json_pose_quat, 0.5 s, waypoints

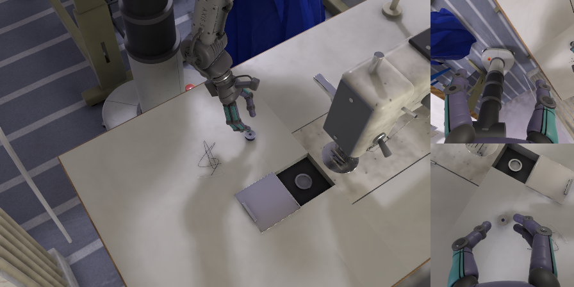R 312 -339 47, 52 -23 -82, -23 -97 12, 28, tips 0 -20 96, 8 19 97, -8 19 97. L 274 -37 268, 0 0 -100, 0 -100 0, 83, tips 0 50 96, 8 -49 97, -8 -49 97. Camera 357 -811 760, -11 49 -86, 98 22 0
{"right": {"position": [0.312, -0.339, 0.047], "rotation": [0.091, 0.950, -0.093, 0.284], "gripper": 0.028, "thumb": [0.000, -0.020, 0.096], "index": [0.008, 0.019, 0.097], "middle": [-0.008, 0.019, 0.097]}, "left": {"position": [0.274, -0.037, 0.268], "rotation": [0.000, -1.000, 0.000, 0.000], "gripper": 0.083, "thumb": [0.000, 0.050, 0.096], "index": [0.008, -0.049, 0.097], "middle": [-0.008, -0.049, 0.097]}}

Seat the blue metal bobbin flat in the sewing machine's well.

{"right": {"position": [0.320, -0.343, 0.021], "index": [0.008, 0.020, 0.097], "middle": [-0.008, 0.020, 0.097]}}
